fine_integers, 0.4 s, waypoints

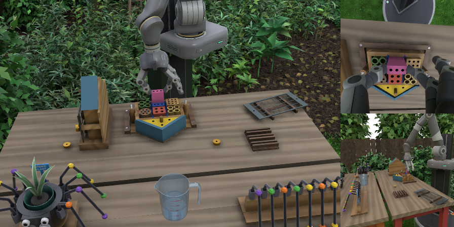R 205 -325 133, 3 4 -100, 57 82 5, 44, tips 0 -36 176, 30 94 176, 0 32 178, -30 94 176. Base. Camera 1219 -1091 863, -64 53 -56, 65 76 -4
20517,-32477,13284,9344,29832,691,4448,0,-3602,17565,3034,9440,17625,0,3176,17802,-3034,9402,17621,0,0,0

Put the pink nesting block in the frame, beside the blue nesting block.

20521,-32484,12199,9322,29775,673,3004,0,-2450,17286,3034,9404,17641,0,1474,17372,-3034,9412,17614,2,0,-4
